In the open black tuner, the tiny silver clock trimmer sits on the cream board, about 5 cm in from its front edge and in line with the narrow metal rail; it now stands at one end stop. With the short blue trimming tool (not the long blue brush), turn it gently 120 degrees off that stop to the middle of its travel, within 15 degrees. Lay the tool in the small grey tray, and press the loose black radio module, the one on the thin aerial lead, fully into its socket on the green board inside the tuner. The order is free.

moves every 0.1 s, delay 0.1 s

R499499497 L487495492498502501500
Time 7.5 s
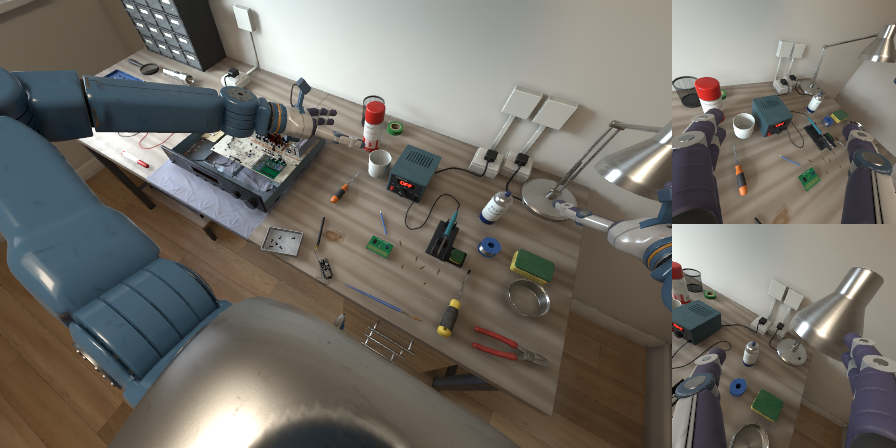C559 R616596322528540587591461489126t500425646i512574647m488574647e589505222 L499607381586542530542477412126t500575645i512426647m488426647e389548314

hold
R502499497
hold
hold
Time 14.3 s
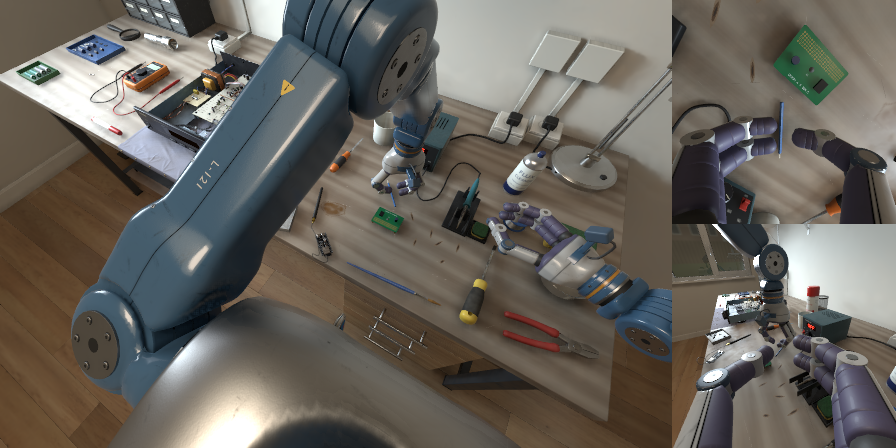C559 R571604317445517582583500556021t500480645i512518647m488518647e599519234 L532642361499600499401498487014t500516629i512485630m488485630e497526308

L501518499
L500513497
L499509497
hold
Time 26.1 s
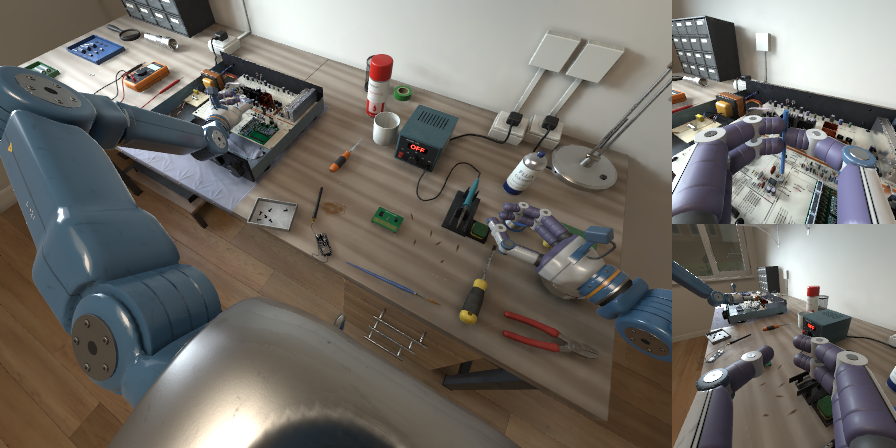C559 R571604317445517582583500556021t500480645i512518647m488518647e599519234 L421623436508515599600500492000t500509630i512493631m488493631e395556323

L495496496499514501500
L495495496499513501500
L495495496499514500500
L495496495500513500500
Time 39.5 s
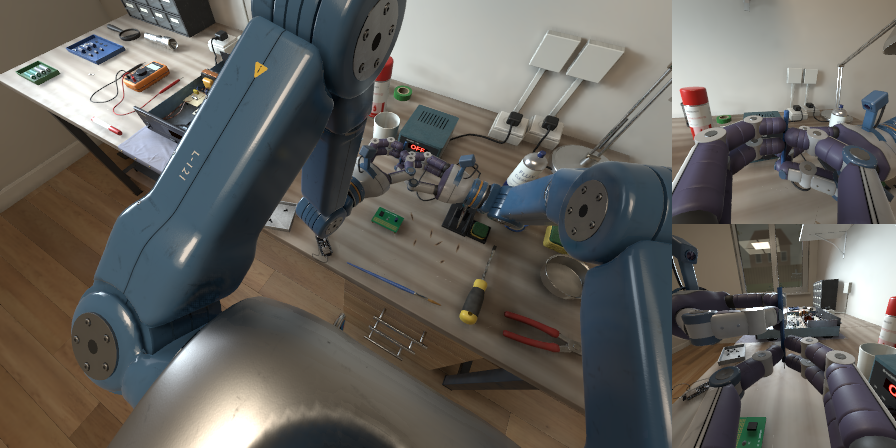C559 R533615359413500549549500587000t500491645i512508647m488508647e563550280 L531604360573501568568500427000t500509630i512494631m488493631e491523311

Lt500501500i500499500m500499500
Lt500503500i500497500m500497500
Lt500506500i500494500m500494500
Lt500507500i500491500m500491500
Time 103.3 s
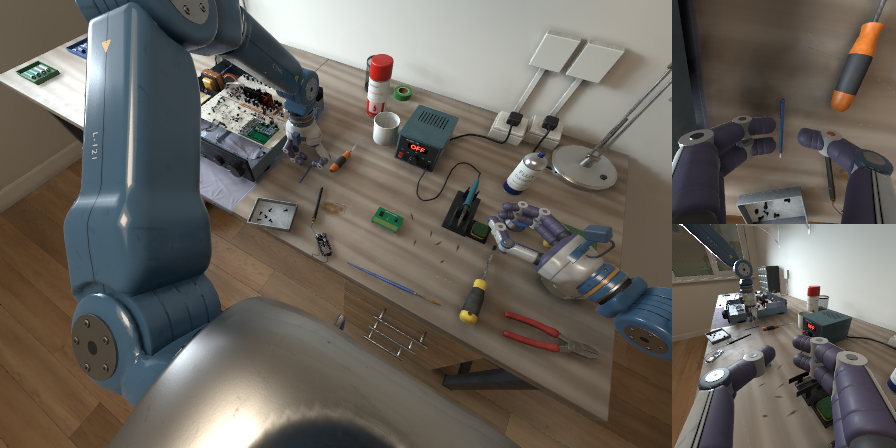C559 R571604318445517582583500556019t500482645i512517647m488518647e599519234 L475642387500600500590500456019t500521630i512484631m488485631e446526331

L496506500t500498498i500502499m500502499
L496512500t500499500i500501500m500500499
L496515500500499500500t500497499i500502499m500501499
L497515500t500498501i500499501m500499501
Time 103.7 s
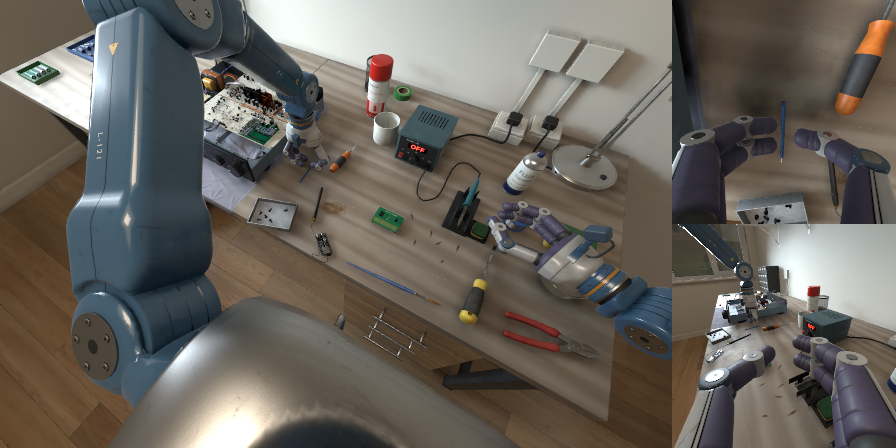C559 R571604318445517582583500556019t500482645i512517647m488518647e599519234 L475646388500600500590500456015t500518629i512486630m488486630e447530333

L497513499m500499501
L497509498
Li500499500
hold
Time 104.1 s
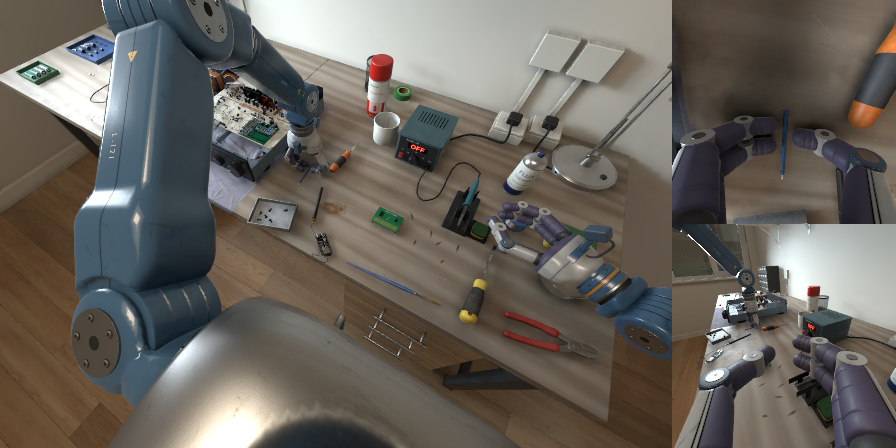C559 R571604318445517582583500556019t500482645i512517647m488518647e599519235 L475650389500600500590500456014t500516629i512485630m488485630e448532334

hold
hold
Lm500499501
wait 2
Lt500496501i500504501m500504501
Lt500495500
Li500505500m500505500
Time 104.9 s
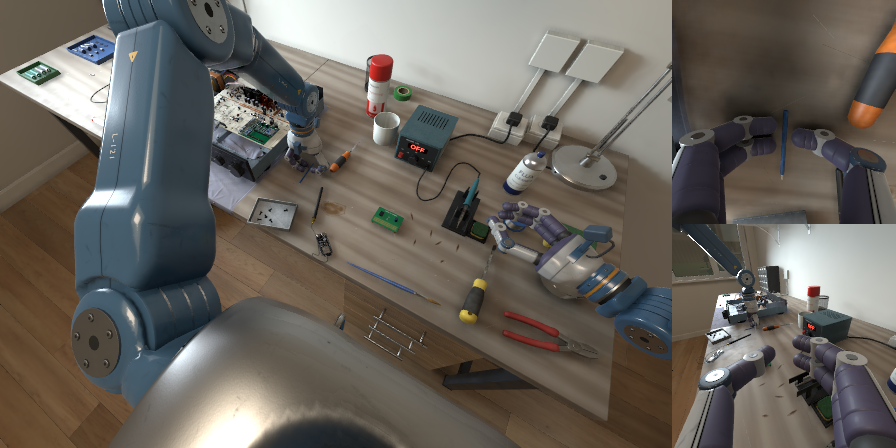C559 R571604318445517582583500556019t500482645i512517647m488518647e599519235 L475650389500600500590500456013t500515629i512486630m488485630e448532334

Lt500496500i500505500m500505500
Li500505500m500505500
L497502498t500497501i500504501m500504501
Lt500497501i500504501m500504501
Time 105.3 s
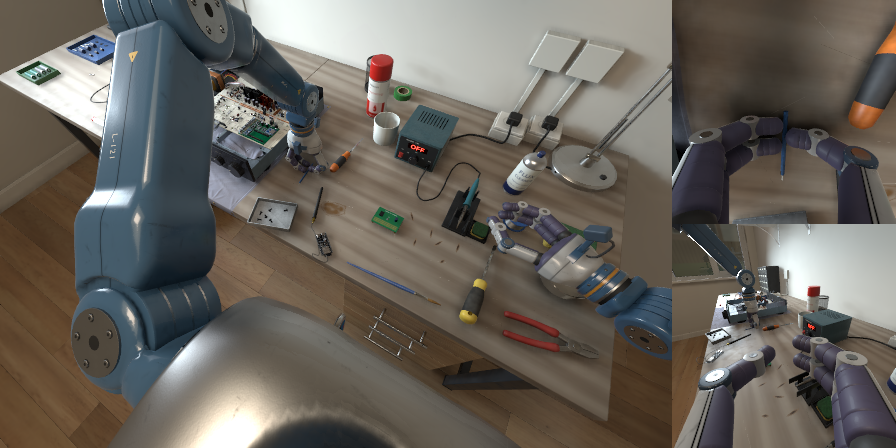C559 R571604318445517582583500556019t500482645i512517647m488518647e599519235 L475650389500600500590500456001t500510629i512492630m488492630e448532334

Lt500500499i500500499m500499500
Lt500499498i500501499m500501499
hold
Lt500498499i500502500
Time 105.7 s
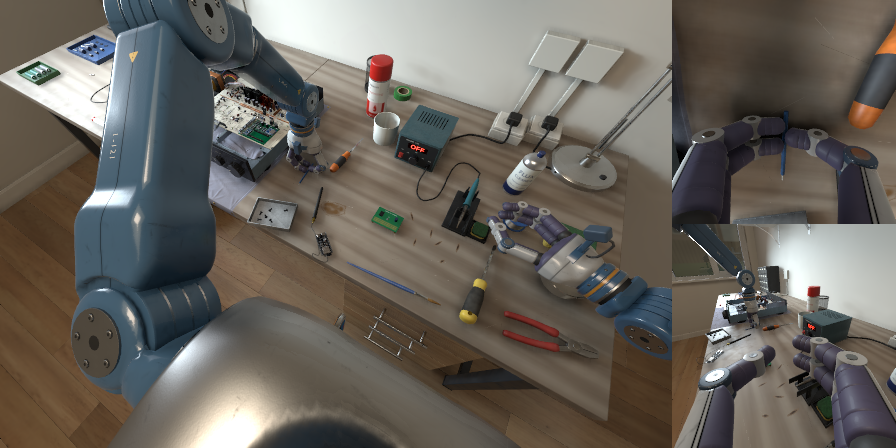C559 R571604318445517582583500556019t500482645i512517647m488518647e599519235 L475650389500600500590500456000t500510629i512493630m488493630e448532334

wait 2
L497498498
L497495498
L497491498m500502500
L497487497t500497499i500502499m500502499
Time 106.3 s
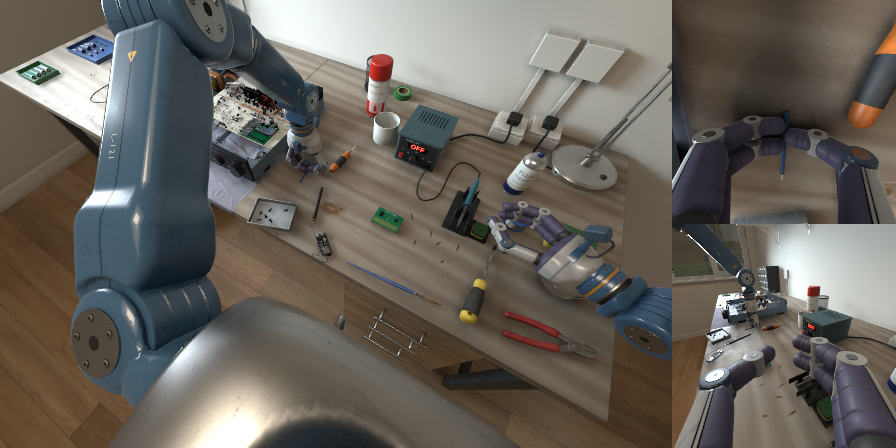C559 R571604318445517582583500556019t500482645i512517647m488518647e599519234 L475650388500600500590500456000t500510628i512493630m488493630e448532334

L497482497i500503499m500503499
L497480498t500496498i500503498m500503498
L497486499t500495498i500504498m500504498
L497494498t500495497
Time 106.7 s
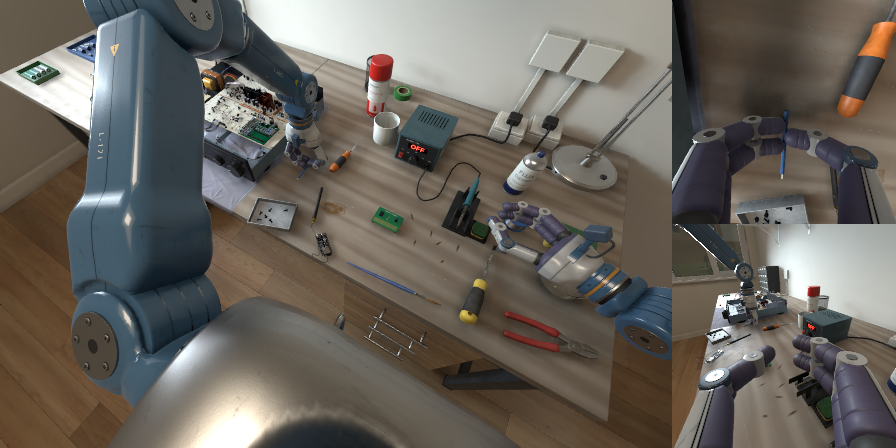C559 R571604318445517582583500556019t500482645i512517647m488518647e599519234 L475643388501600500590500456000t500509629i512493630m488493630e446528332

Lt500494496i500505497m500505497
Li500506497m500506497
Lt500493496
hold
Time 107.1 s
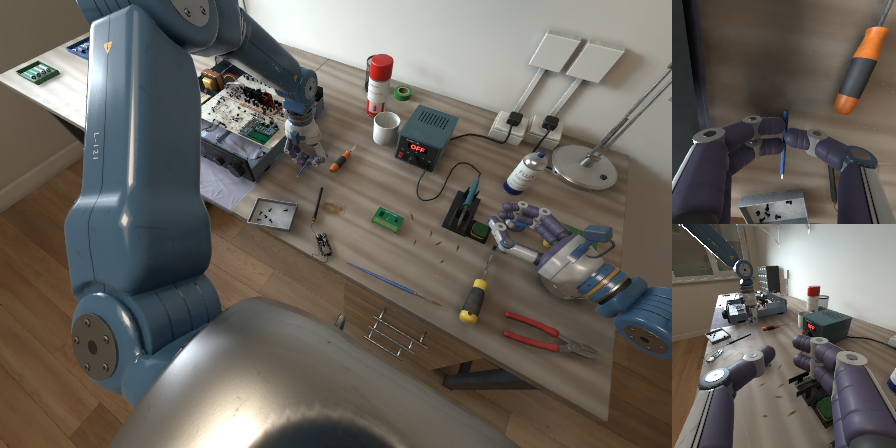C559 R571604318445517582583500556019t500482645i512517647m488518647e599519234 L475642388500600500590500456000t500509629i512493630m488493630e445527331

L497497498t500492495i500507496m500507496
L495489499501495500500
L492477500503490499500t500491494i500508495m500508495
L488461502508482498500
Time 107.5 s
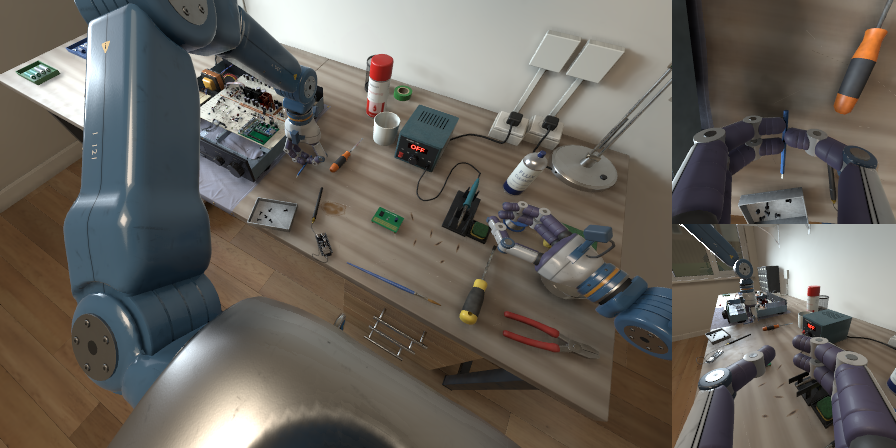C559 R571604318445517582583500556019t500482645i512517647m488518647e599519234 L474641388501600500591500458000t500509629i512493631m488493630e445526330

L484450504512475497500
L479452507515472497500t500489493i500509494m500509495
L474460510517472499500
L466469516518474501500
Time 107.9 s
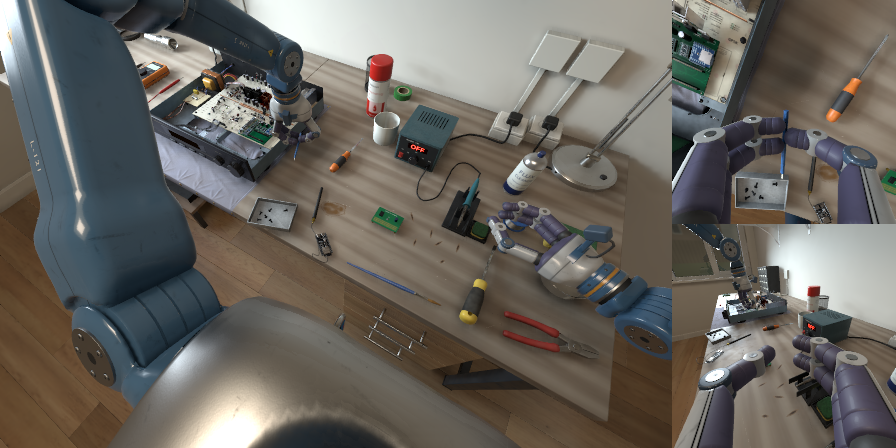C559 R571604318445517581583500556019t500482645i512517647m488518647e599519235 L470623392503598517599499488000t500509629i512493631m488493630e430517322

L458472523520475503500t500488492i500511494m500510494
L453477529523479505500
L451481534526484507500
L450490538528490509500
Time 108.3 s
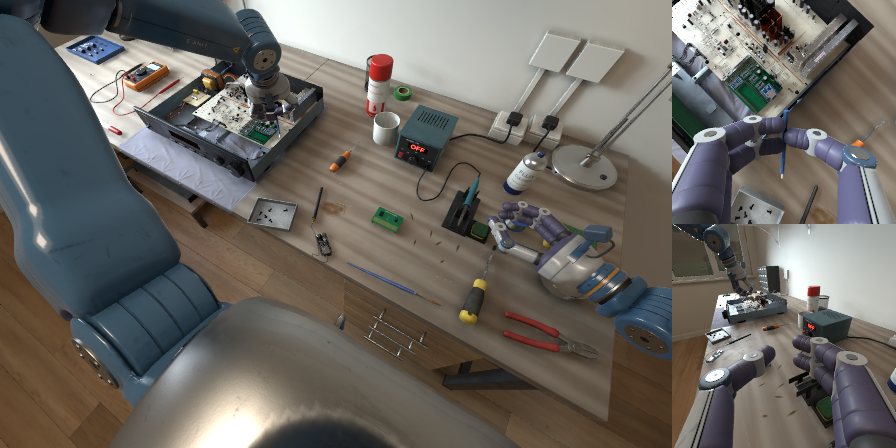C559 R571604318445517581583500556019t500482645i512517647m488518647e599519234 L455611403490589544597499522000t500509630i512493631m488493631e416518316

L451498540529494511500
L452506540530498511500
L455511537531503510500
L461515529527511508500
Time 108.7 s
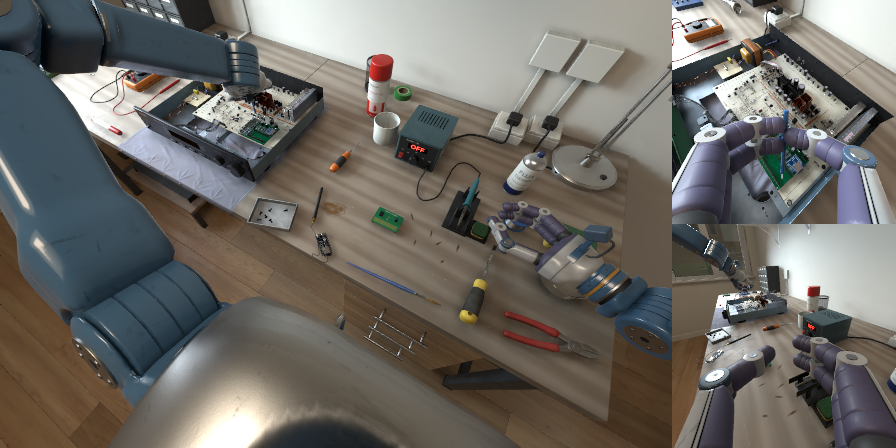C559 R571604318445517582583500556019t500482645i512517647m488518647e599519234 L436608422476562575595500531000t500509630i512493631m488493631e405530319

L467517522523518506500
L472515514519522504500
L476512507515522502500
L480511503512521501500
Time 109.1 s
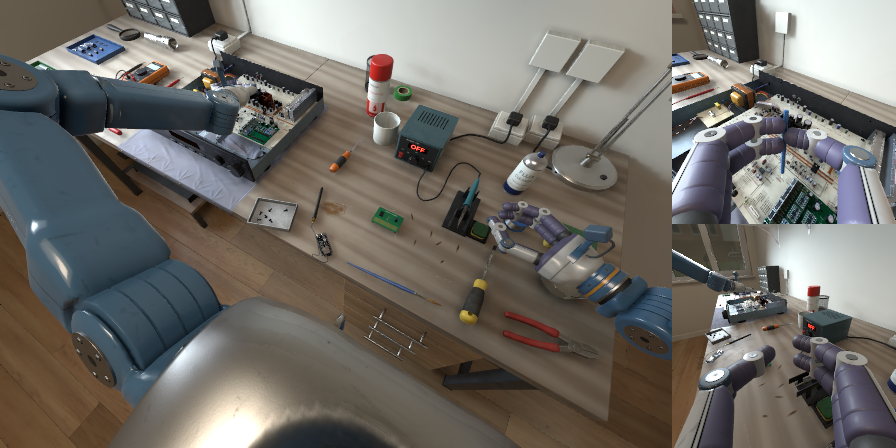C559 R571604318445517581583500556019t500482645i512517647m488518647e599519234 L425614434492531595600499509000t500509630i512493631m488493631e391552318

L484510500508520501500
L489508497505518501500
L492506494503514500500
L496504493501509500500
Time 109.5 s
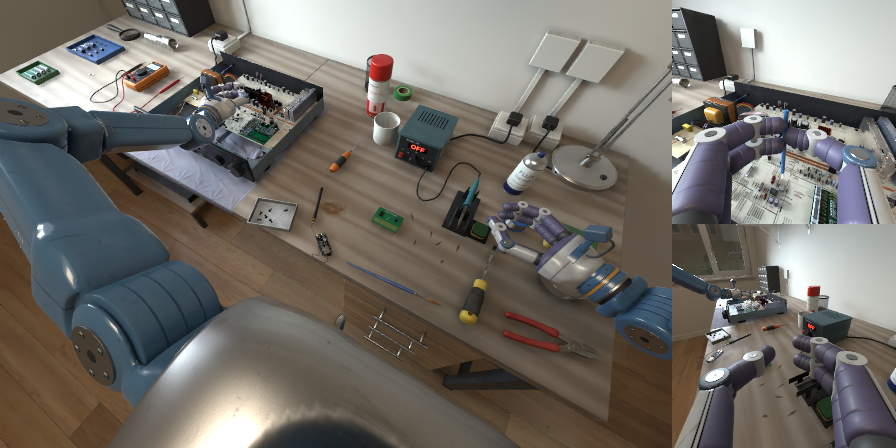C559 R571604318445517582583500556019t500482645i512517647m488518647e599519234 L421620438519518596598500480000t500509630i512493631m488493631e388561316

hold
L497496494500501500500
hold
hold
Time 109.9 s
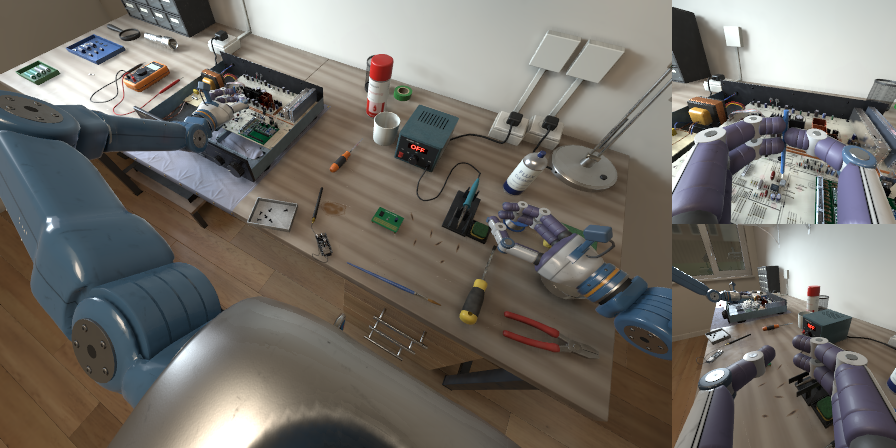C559 R571604318445517582583500556019t500482645i512517647m488518647e599519234 L422622437528517595596499472000t500509630i512493631m488493631e389560318

hold
L495495493
L495495492
L495495492
L495495492i500511492
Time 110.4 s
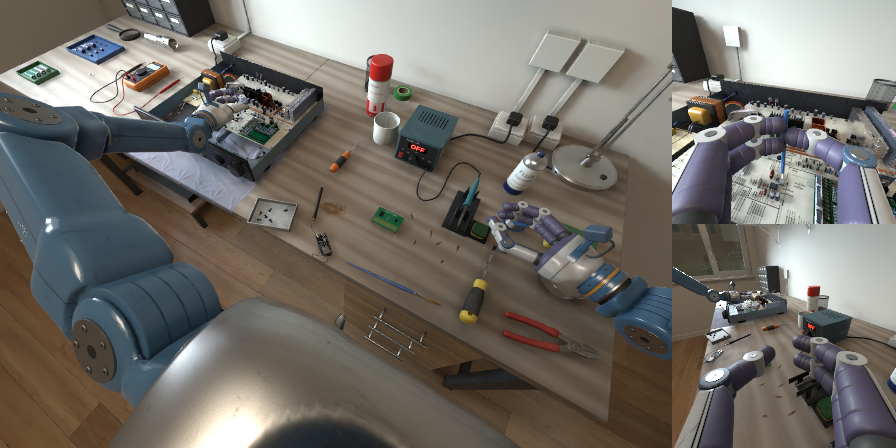C559 R571604318445517582583500556019t500482645i512517647m488518647e599519234 L422623437528517595596499472000t500509630i512493631m488493631e388561317

L495496493
L495496494
hold
hold
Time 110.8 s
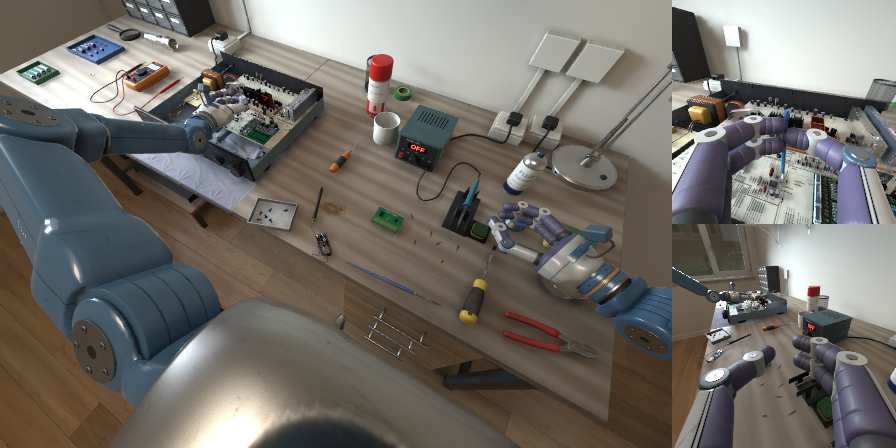C559 R571604318445517582583500556019t500482645i512517647m488518647e599519235 L422623436528517595596499472000t500509630i512493631m488493631e389561317

hold
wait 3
L493496495
hold
hold
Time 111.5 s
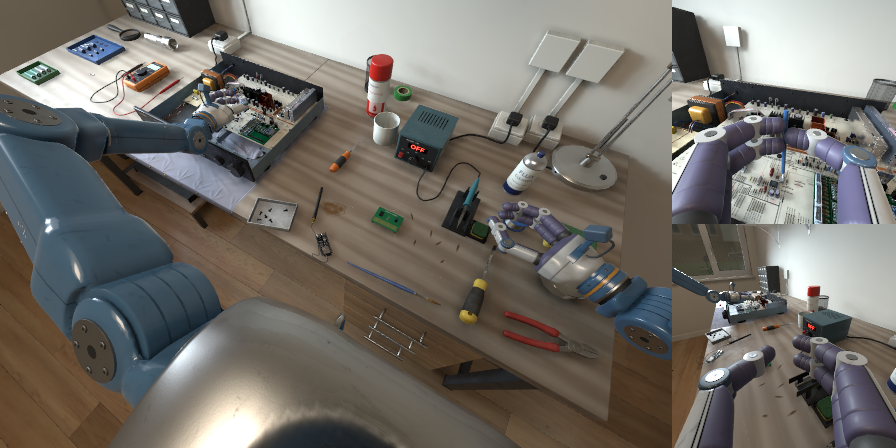C559 R571604318445517582583500556019t500482645i512517647m488518647e599519235 L422623437528517595596499472000t500509630i512493631m488493631e389561318

L494497494
L494498494
hold
hold
L494498495
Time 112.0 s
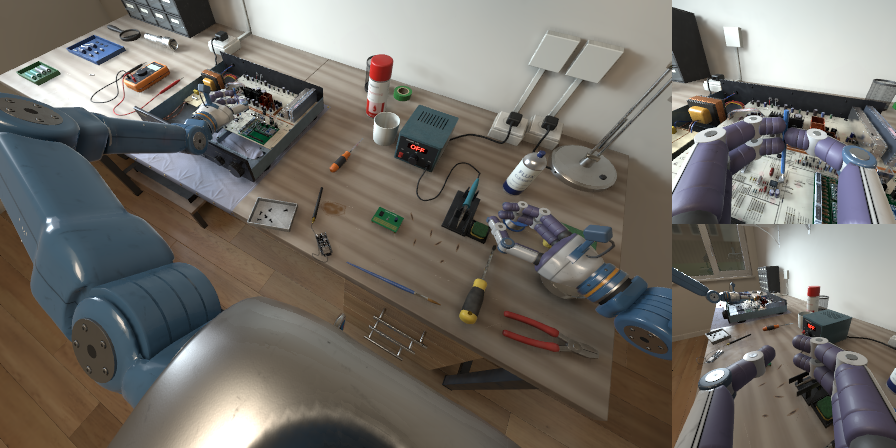C559 R571604318445517582583500556019t500482645i512517647m488518647e599519235 L422623437528516595596499472000t500509630i512493631m488493631e389561318

hold
hold
L494497494499501501500
L494497494499502501500
